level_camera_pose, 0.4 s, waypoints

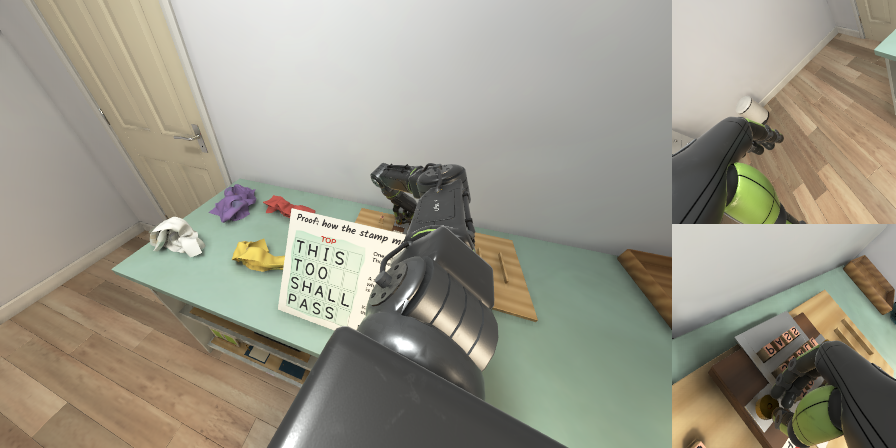R 257 552 678, -2 100 0, 100 2 -4, 4, tips 11 37 123, 23 57 124, 6 54 123, -10 42 59, -21 40 53. L -570 242 -68, 0 100 0, 87 0 -50, 96, tips 15 12 123, 21 -106 124, 4 -106 125, -13 -107 122, -28 -104 102. Base. Head -60 40. Camera 616, 0 65 76, 100 0 0
R564638420498600500600502496004t500500500i500500500m500500500r500500500l500500500 L358560233500600500587500450096t500500500i500500500m500500500r500500500l500500500 B500500500 E500500

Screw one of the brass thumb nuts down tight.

R564639420501600499600499504018t504491501i501509501m500513502r500497503l500500502 E501500
